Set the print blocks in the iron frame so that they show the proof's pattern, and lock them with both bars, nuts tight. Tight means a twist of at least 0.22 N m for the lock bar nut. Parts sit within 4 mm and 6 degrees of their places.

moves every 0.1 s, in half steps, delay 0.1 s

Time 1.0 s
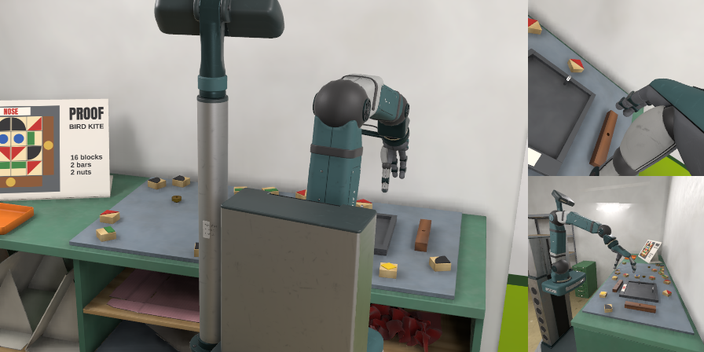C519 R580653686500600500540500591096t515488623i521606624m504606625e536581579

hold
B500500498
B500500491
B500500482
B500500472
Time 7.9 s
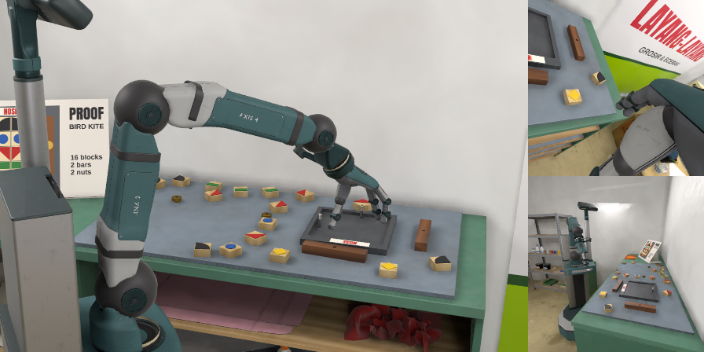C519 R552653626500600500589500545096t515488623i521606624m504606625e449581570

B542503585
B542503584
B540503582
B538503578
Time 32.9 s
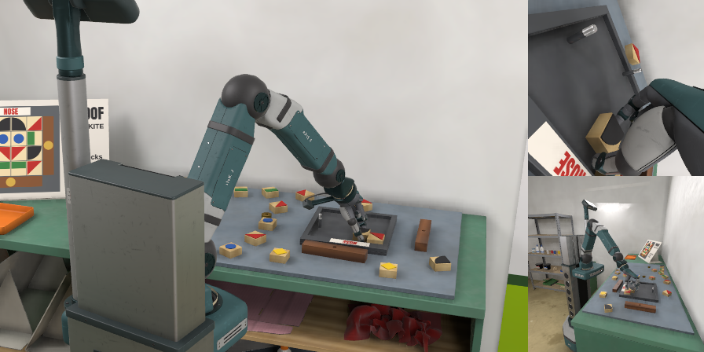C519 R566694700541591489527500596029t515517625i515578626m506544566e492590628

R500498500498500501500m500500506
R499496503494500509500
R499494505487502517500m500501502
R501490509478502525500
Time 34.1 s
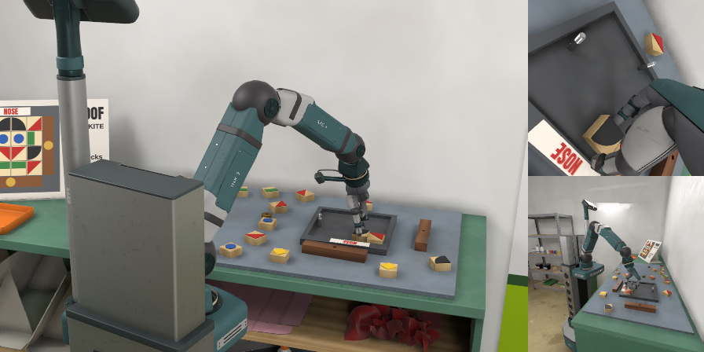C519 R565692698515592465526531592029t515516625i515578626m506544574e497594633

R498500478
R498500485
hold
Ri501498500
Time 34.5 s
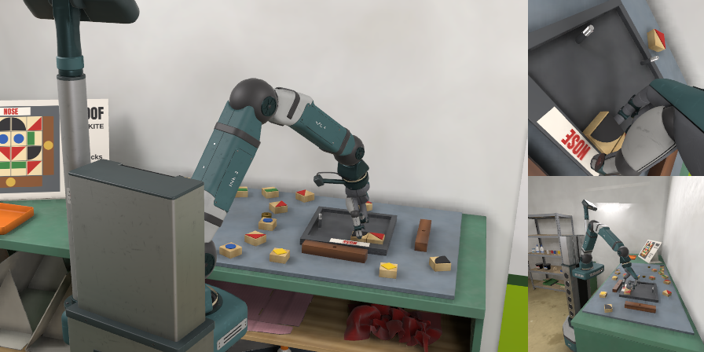C519 R564692694516592465526531592030t515516625i515579626m506544574e496593631

Ri501497500
R502500499
R504500507500498500500i500496500
R506494513
R507466507502502499500
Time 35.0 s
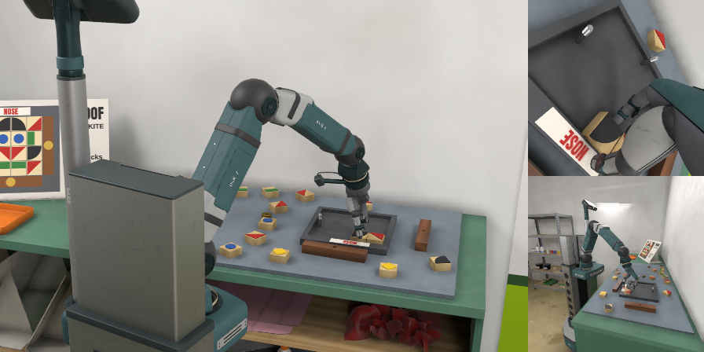C519 R565692695516592465525531592029t515516625i515577626m506544574e496593631

R515438493504510500500t500496500i500504500
R534442467510530501500i500505500
R555468445518548503500
R569488432523560503500
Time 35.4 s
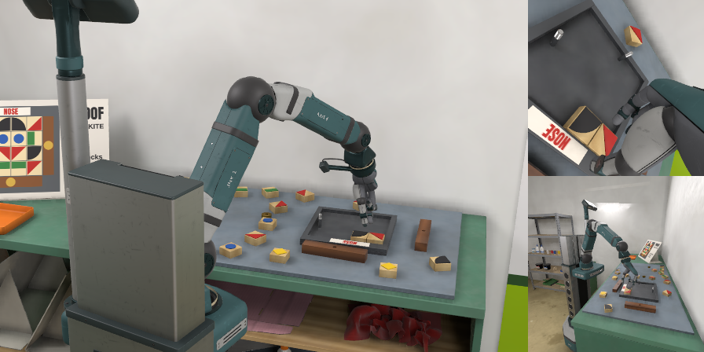C519 R570682692511594468538526589033t515513625i515580626m506544574e495591628

R572494426524562502500
R573498425524562502500
R573500425524560502500
R574502422526560500500
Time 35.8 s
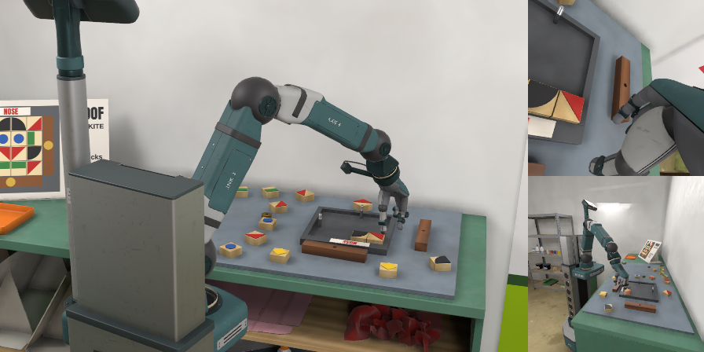C519 R583681678498598483573514567035t515513625i515581626m506544574e497590622

R572502418527560498500
R570500419527558498500
R568500423527556498500
R560502433524548497500
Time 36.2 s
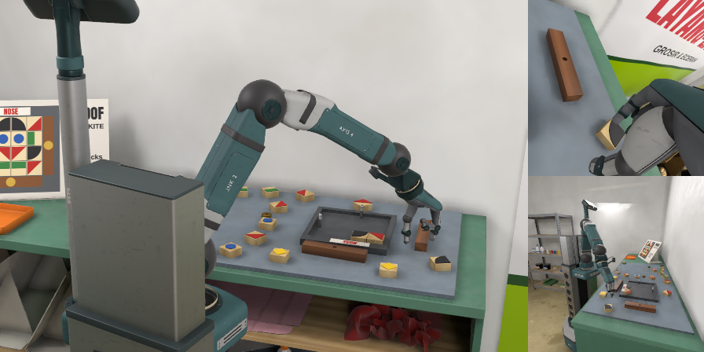C519 R598681664495600504594504533035t515512625i515581626m506544574e501590617

R545502444520536497500
R524500467511520498500
R511500487
hold
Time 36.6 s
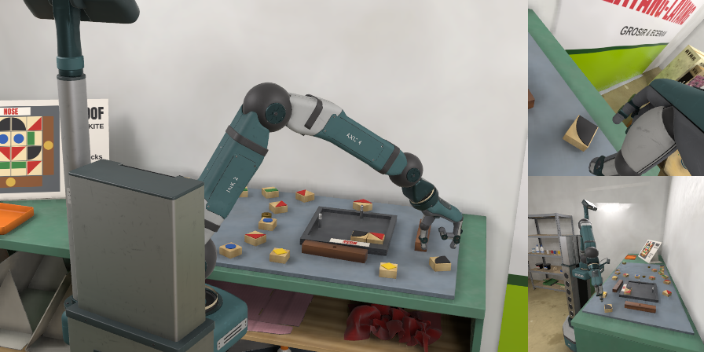C519 R605681655498599517599500511035t515512625i515581626m506544574e503591614

hold
hold
R499500498
R502508508
R509520523500496500500
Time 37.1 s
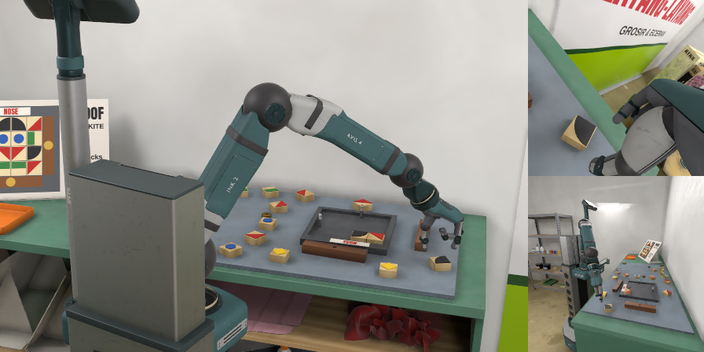C519 R606681655498599516599500511035t515512625i515581626m506544574e504591614

R515538536500494500500
R515550540500494500500
R513554532502496499500
R506550517
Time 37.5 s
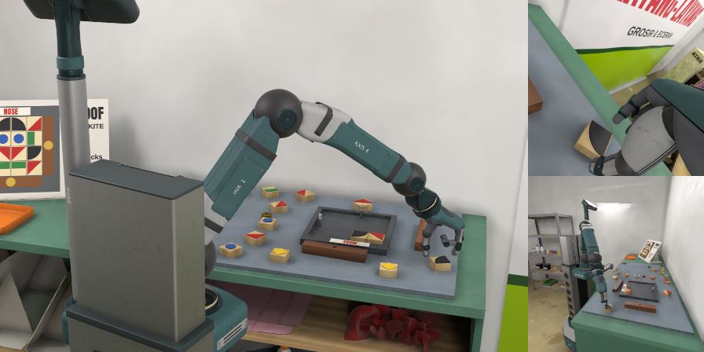C519 R609690662497599516599500515035t515512625i515581626m506544574e509595617

R501536506
hold
hold
R500500500
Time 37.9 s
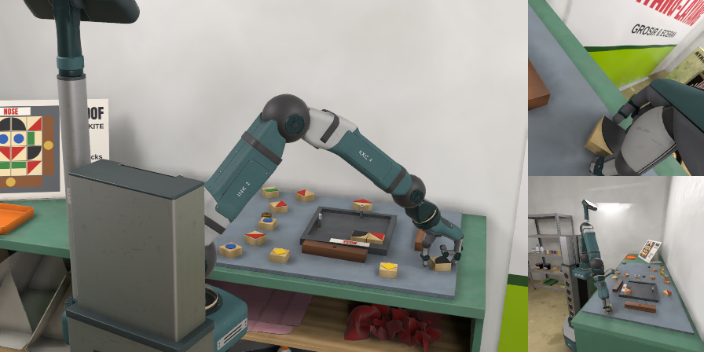C519 R609696663498599517599500515035t515512625i515581626m506544574e513598619

hold
Rt500513500i500488500
hold
Rt500508500i500491500
Rt500505499i500496499m500500499
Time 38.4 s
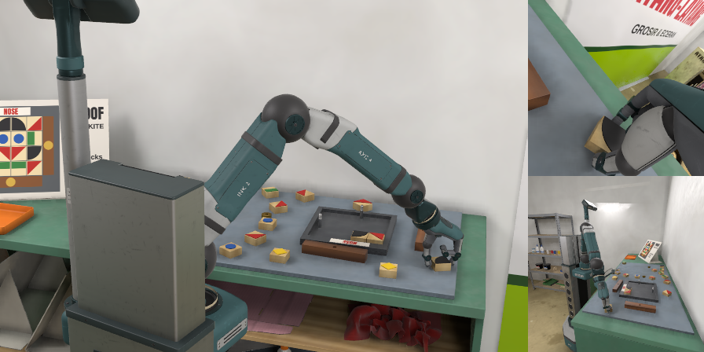C519 R609696663498599517599500515023t515520625i515573626m506544574e513598619

Rt500505499i500494499m500500497
Rt501507498i501493498
R500500500495494499500m500500497
R499500503489484497500t500507499i501493499m500500497
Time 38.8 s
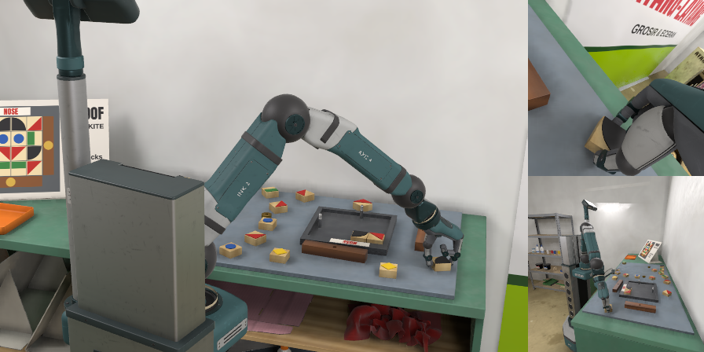C519 R609696663498599517599500515022t515521625i515572626m506544572e513598619

R499500505481472495500
R499500505474462492500m500500497
R499500505470456490500
R497500507471454487500
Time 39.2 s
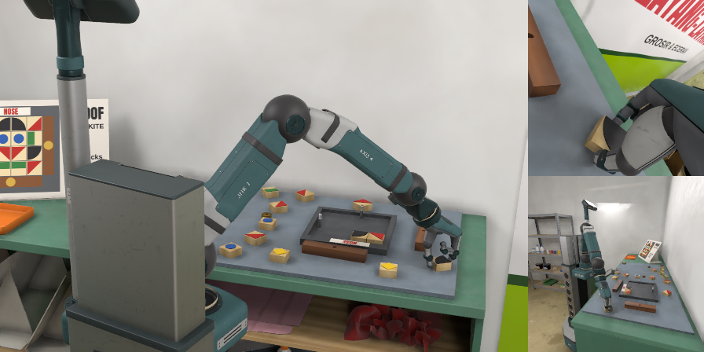C519 R609696663499600504594499533021t515521625i515572626m506544568e513598620

R496502505472454484500
R495502503472454482500
R493502504473458479500
R493502504478464479500
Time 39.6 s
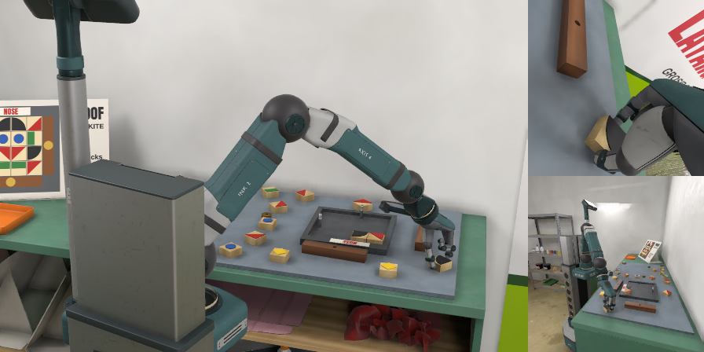C519 R609696664513598484579500562021t515522625i515572626m506544567e513598621

R495502503483474484500
R498502501493488493500
hold
R500500500500500500500
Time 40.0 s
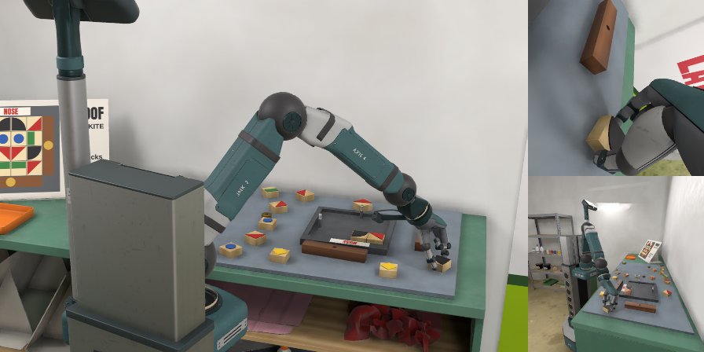C519 R609696664527594477565500576021t515521625i515572626m506544567e511597621

hold
R498484501t501510498i501490498m500501499
R495456503t501512498i501488498m500501498
R479430515500496500500m500500497
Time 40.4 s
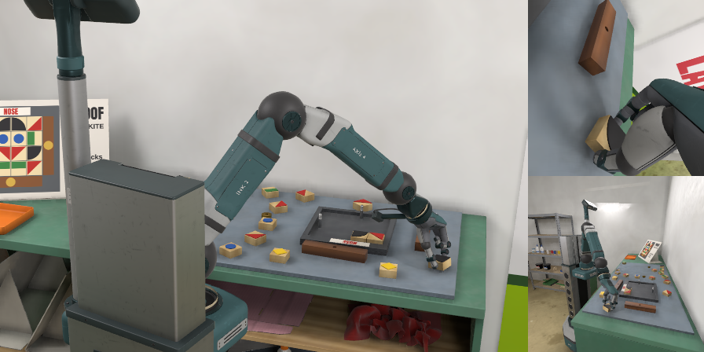C519 R608694664527594477565500576021t515522624i515572626m506544567e511597621

R453420534500490500500m500500497
R427436554500484500500
R410466567500480500500
R398492574498478501500
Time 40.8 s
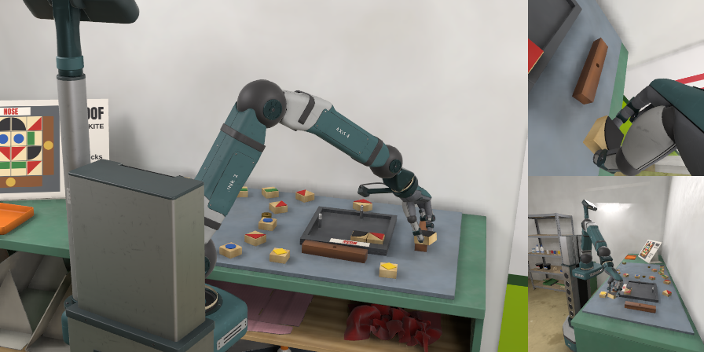C519 R597680672529593480559499581021t515522625i515572626m506544563e501591619

R393500577499476503500
R392500580501476502500
R392500580501476502500
R392502580501474502500
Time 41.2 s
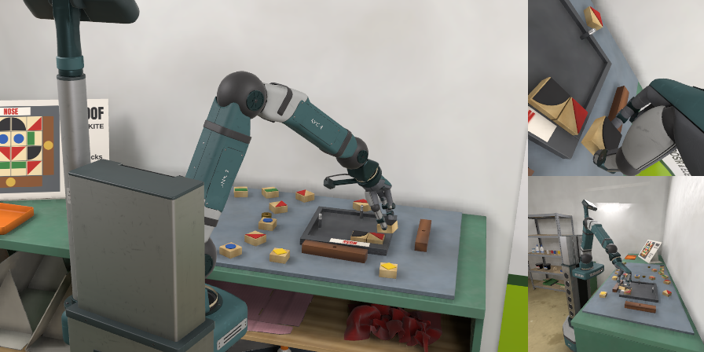C519 R576680687532593484544500590021t515522625i515572626m506544563e490587620

R394502579501474502500
R410508567501478502500
R436522549501484502500
R461524528
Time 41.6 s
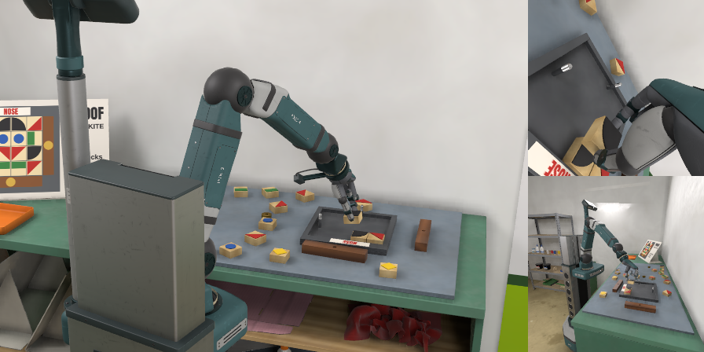C519 R558681701534593490529500596021t515522625i515572626m506544563e484585621

R482516513501496502500
R493504507500498500500
hold
hold
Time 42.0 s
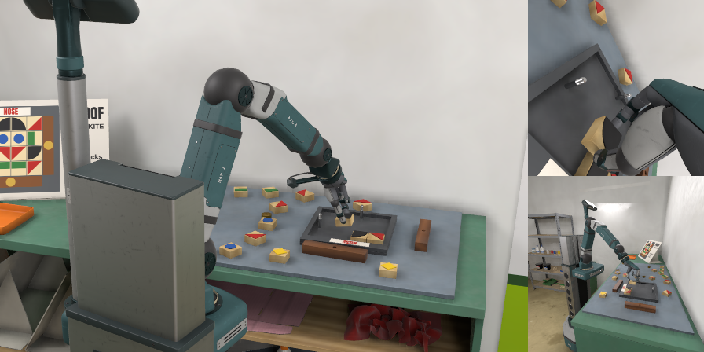C519 R554683703534593491526500596021t515522625i515572626m506544563e484586623

hold
hold
R502522499
R503544498
R503554498
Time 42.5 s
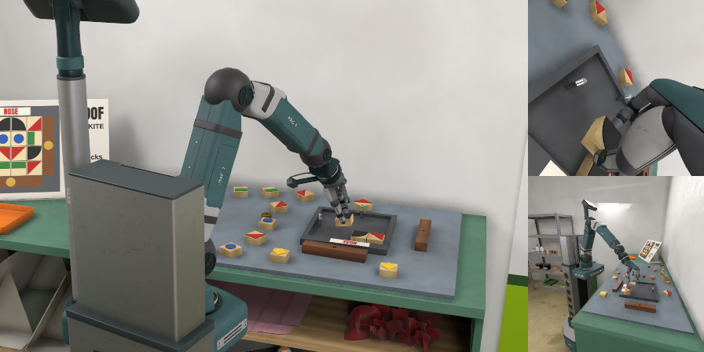C519 R554685704534593491526500596021t515522625i515572626m506544563e484586624

R502544499
R506526499
R511510495501500497500t500509498i501491498
R510504496t500503500i500497500
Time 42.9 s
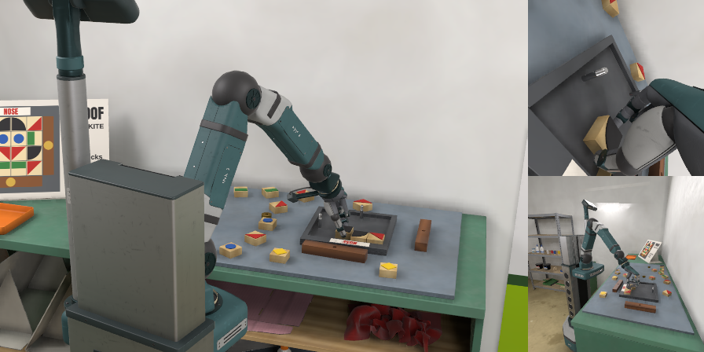C519 R555693703535593491527500596021t515522625i515572626m506544563e488588627

Rt500499500i500501500
Rt500497500i500503500
R502502499t500495500i500505500
Rt500494500i500506500m500499505
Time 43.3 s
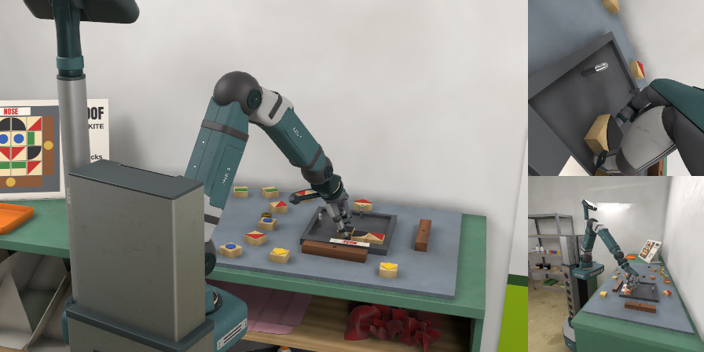C519 R556694703536593491527499596024t515520625i514574626m506544563e488588627

Rt500497500i500503500m500500506
Rm500500506
R500500500498500501500t500501500m500500506
R499496503491500508500m500499505
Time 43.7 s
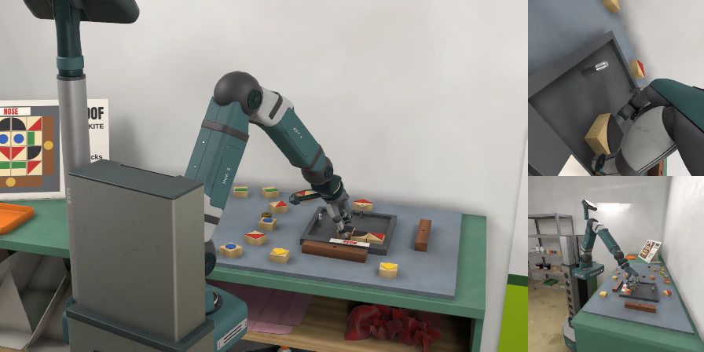C519 R556694703536593491527499596030t515516625i514578626m506544569e488588627

R500494504484502517500
R500490507479504522500m500500502
R501490509475504527500
R499488510473502526500
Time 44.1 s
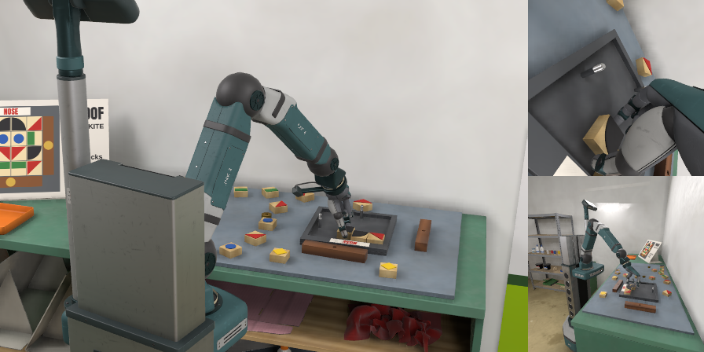C519 R556693703526595481527511596029t515516625i514578626m506543574e490590629

R499492505476502522500
R499494494485502514500
R498500482
R499500475499500498500
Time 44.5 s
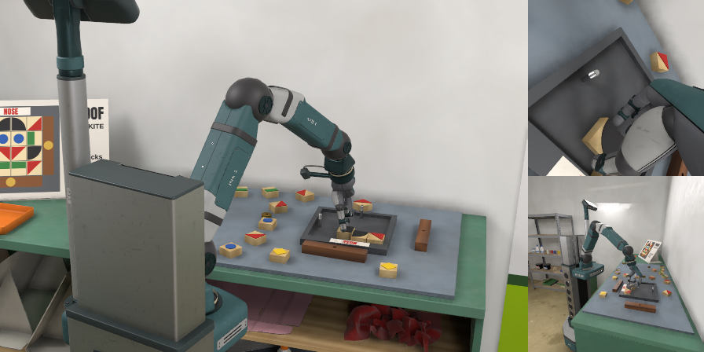C519 R555691703511593466526531592029t515516625i514578626m506543574e494593634

R499502475i501499500
R499502475
R498502478499500498500
R499500487
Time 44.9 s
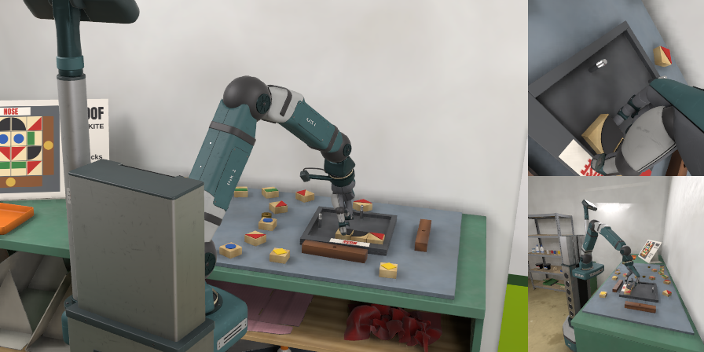C519 R555692698512593465526531592029t515516625i515578626m506543574e493591631

R501500495
hold
hold
R501500506500498500500i499497499
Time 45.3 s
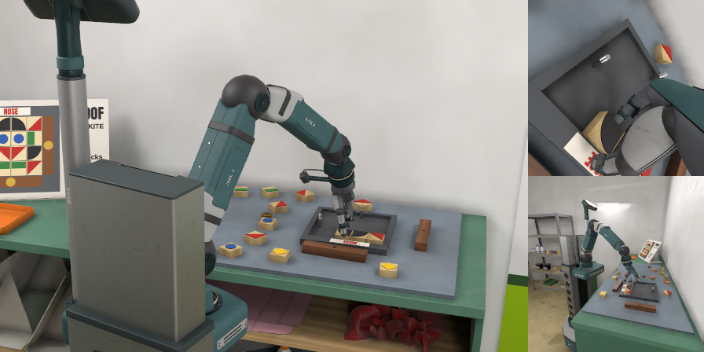C519 R555691697512593465526531592030t515516625i515579626m506543574e492591630

R504494514
R505468516500500500500
R508444516504506500500t500496500i500504500
R519444542513522502500
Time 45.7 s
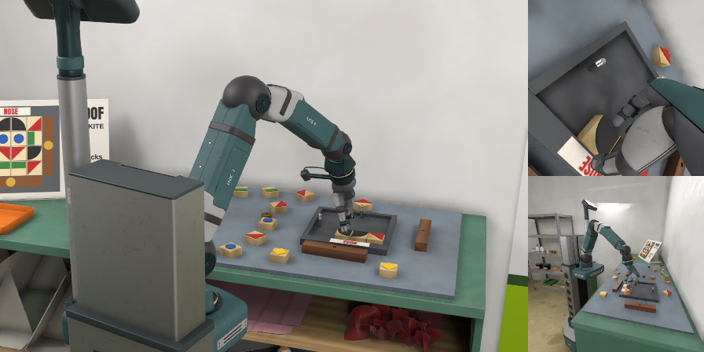C519 R555689699512593465525531592028t515516625i515576625m506543574e492591631

R532464575524538504500
R541484594530548507500
R542494599533550508500
R542500599534550510500
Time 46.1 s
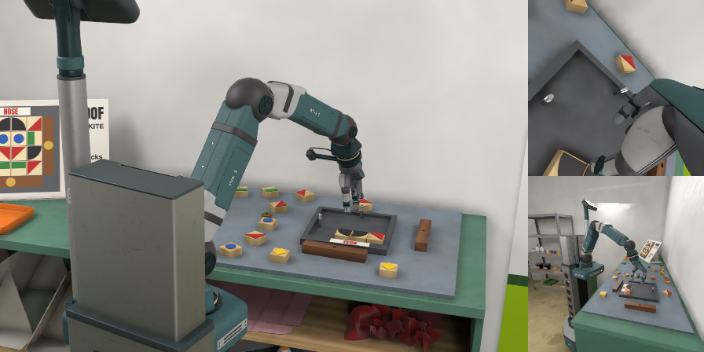C519 R561681712503597477545519587034t515513625i515580625m506543574e495594635

R542502599537550510500
R540502595538548512500
R536502590536544513500
R531504577532536511500
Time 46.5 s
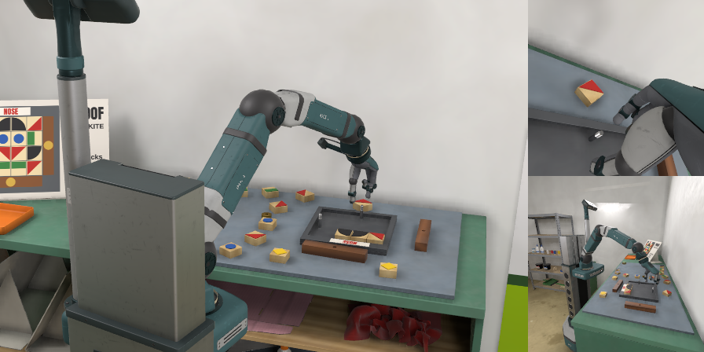C519 R569681733491600502572505569034t515513625i515581625m506543574e501602644

R524504558526528508500
R513500532516516504500
R506500513
hold
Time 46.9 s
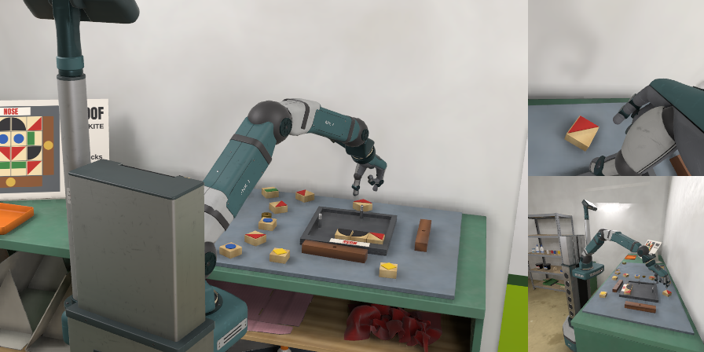C519 R574681746486597522585500553034t515513625i515581625m506543574e505609650

R500500500500500500500
hold
hold
R498514515500498500500
R498530532500496500500
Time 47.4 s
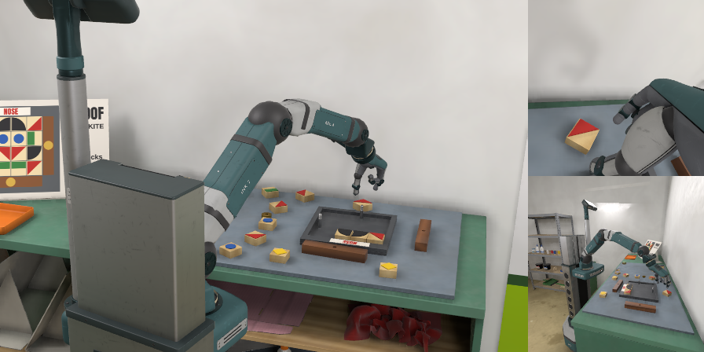C519 R574681747486596522585500553034t515513625i515581625m506543574e505609650

R498550543500496500500
R499556540500496500500
R498554527
R498546513
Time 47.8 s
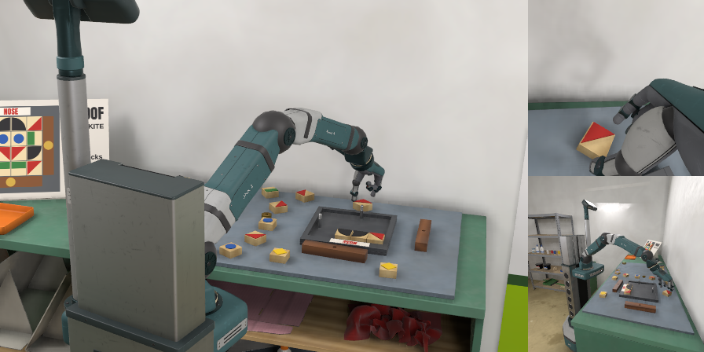C519 R574690754486597522583500555034t515513625i515581625m506543574e507617656

R499526503
hold
hold
hold
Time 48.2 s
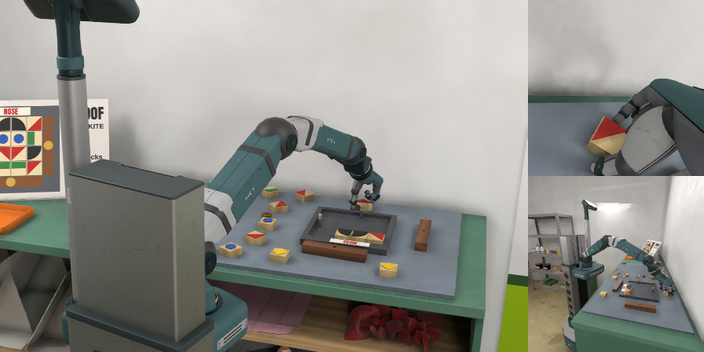C519 R573696756486597522583500556034t515513625i515581625m506543574e508620658

Rt500513500i500488501
hold
Rt500508500i500492500
Rt501505499i501495499m500500499
Rt501506498i501494498m500500497
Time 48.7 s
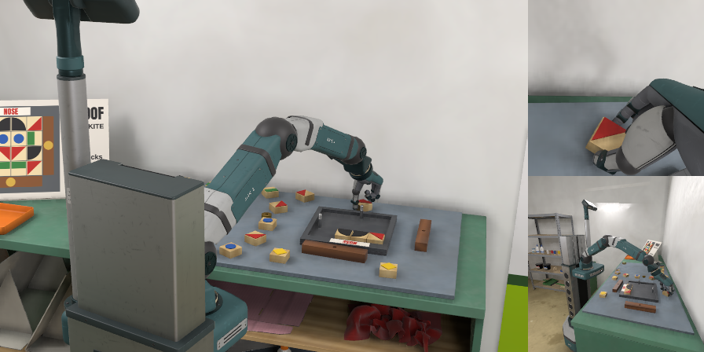C519 R573696756486596522583500556022t515521625i514573626m506543574e508620658

Rt501508499i501493499
R500500500496494498500t500507499m500500497
R498500501490484492500m500500497
R498500504482472485500
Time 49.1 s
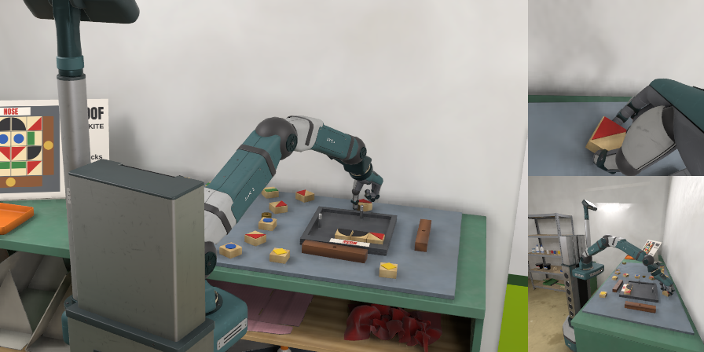C519 R573696756486597521582500557021t515522625i515573626m506544571e508620658

R496500505479460480500m500500497
R497500507475454475500
R496500505477452474500
R493500504481452472500
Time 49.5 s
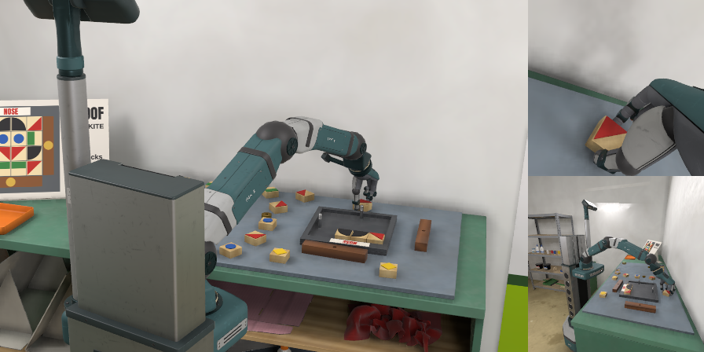C519 R573696756496600504565499576021t515522625i515572626m507544568e509623660

R492502502483452468500
R492502502486454469500
R494502501488458470500
R496502500493470476500
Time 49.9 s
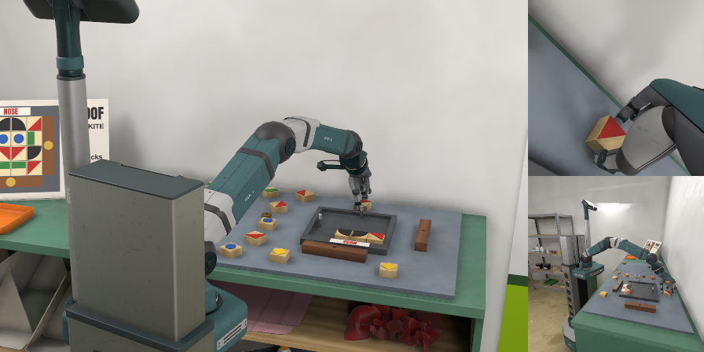C519 R573696756518598494535499593021t515522625i515572626m507544567e507623661

hold
hold
hold
R498468497t500510498i501489498m500501498
